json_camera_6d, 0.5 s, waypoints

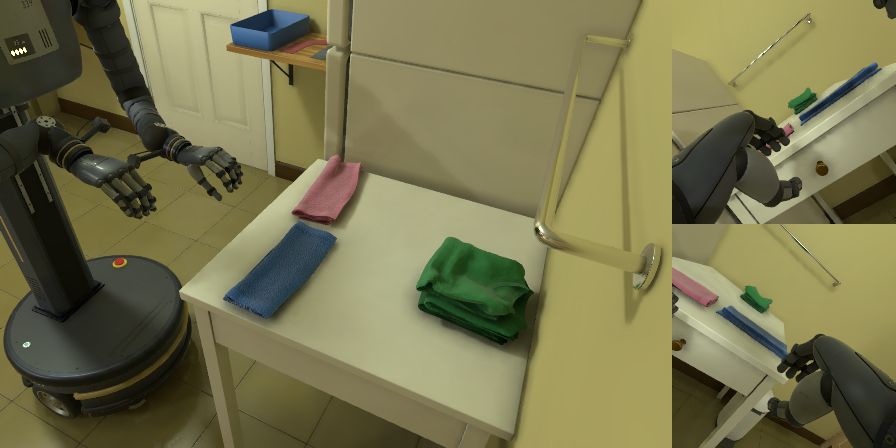R -380 -30 905, 42 83 37, 80 -14 -59, 35, tips 14 22 124, 21 72 126, 4 72 125, -13 72 122, -27 74 109. L -260 -76 1075, 58 80 18, -65 31 70, 45, tips 15 -17 124, 21 -77 125, 4 -77 125, -13 -77 122, -28 -79 109. Base. Camera 1422, 4 -79 -61
{"right": {"position": [-0.380, -0.030, 0.905], "rotation": [0.433, -0.542, 0.720, 0.797, -0.143, -0.587], "gripper": 0.035, "thumb": [0.014, 0.022, 0.124], "index": [0.021, 0.072, 0.126], "middle": [0.004, 0.072, 0.125], "ring": [-0.013, 0.072, 0.122], "little": [-0.027, 0.074, 0.109]}, "left": {"position": [-0.260, -0.076, 1.075], "rotation": [-0.499, 0.517, -0.695, -0.648, 0.310, 0.696], "gripper": 0.045, "thumb": [0.015, -0.017, 0.124], "index": [0.021, -0.077, 0.125], "middle": [0.004, -0.077, 0.125], "ring": [-0.013, -0.077, 0.122], "little": [-0.028, -0.079, 0.109]}, "base": [0.000, 0.000, 0.000]}

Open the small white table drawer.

{"right": {"position": [-0.380, -0.030, 0.905], "rotation": [0.433, -0.542, 0.720, 0.797, -0.143, -0.587], "gripper": 0.035, "thumb": [0.015, 0.022, 0.124], "index": [0.021, 0.071, 0.126], "middle": [0.004, 0.072, 0.125], "ring": [-0.012, 0.072, 0.122], "little": [-0.027, 0.073, 0.109]}, "left": {"position": [-0.228, -0.006, 1.100], "rotation": [-0.444, 0.537, -0.717, -0.420, 0.582, 0.696], "gripper": 0.051, "thumb": [0.015, -0.014, 0.124], "index": [0.021, -0.080, 0.125], "middle": [0.004, -0.081, 0.125], "ring": [-0.013, -0.081, 0.122], "little": [-0.028, -0.083, 0.109]}, "base": [0.000, 0.000, 0.000]}
